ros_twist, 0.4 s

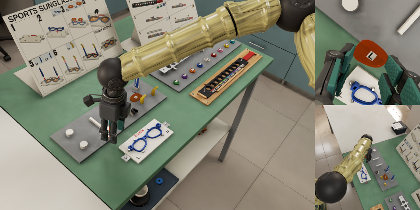R 799 -221 56, 1 0 -100, 17 -99 0, 48. Camera 446 313 802, 27 -67 -70, -88 -46 10

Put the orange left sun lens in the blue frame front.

twist: {linear: {x: -0.195, y: -0.076, z: -0.010}, angular: {x: 0.01, y: 0.00, z: -0.02}}
gripper: {position: 0.038}
